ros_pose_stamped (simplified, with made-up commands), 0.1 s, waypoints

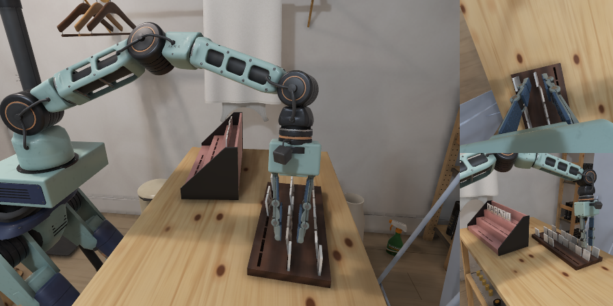R 683 -148 107, -2 -24 -97, -100 5 0, 31. Base. Camera 647 -647 482, -15 91 -38, 99 15 -3
pose: {position: {x: 0.6826, y: -0.1482, z: 0.1069}, orientation: {x: 0.683, y: -0.720, z: 0.082, w: 0.088}}
gripper: {position: 0.0310}
base: {forward: 0.0000, left: 0.0000, turn_left: 0.000}

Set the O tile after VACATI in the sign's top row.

pose: {position: {x: 0.6841, y: -0.1512, z: 0.0989}, orientation: {x: 0.676, y: -0.727, z: 0.086, w: 0.086}}
base: {forward: 0.0003, left: 0.0000, turn_left: 0.001}
